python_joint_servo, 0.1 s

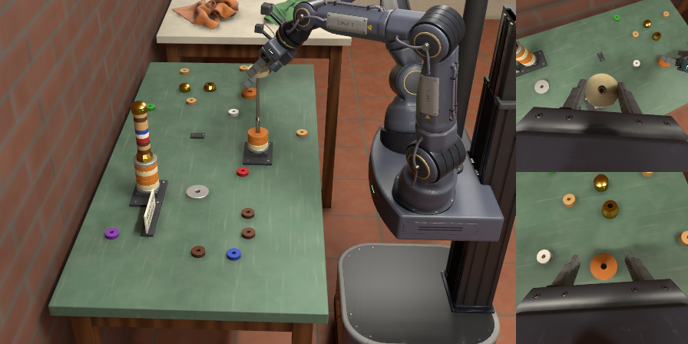R joints -3 17 -23 110 -4 7 -14, 540 -348 822, 65 -5 -75, -9 -100 -1, 75. L joints -50 14 -17 93 -20 44 10, 498 8 1024, 58 -30 -76, -47 -88 0, 51. Torso joints 343. Base. Camera 429 1582 1760, 4 -83 -56, -100 -4 0
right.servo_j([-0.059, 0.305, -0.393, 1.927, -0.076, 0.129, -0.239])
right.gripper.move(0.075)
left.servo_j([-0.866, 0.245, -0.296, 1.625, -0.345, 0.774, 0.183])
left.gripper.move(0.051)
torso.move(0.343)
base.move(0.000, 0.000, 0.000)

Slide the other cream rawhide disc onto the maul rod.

left.servo_j([-0.856, 0.257, -0.304, 1.696, -0.359, 0.691, 0.202])
left.gripper.move(0.041)
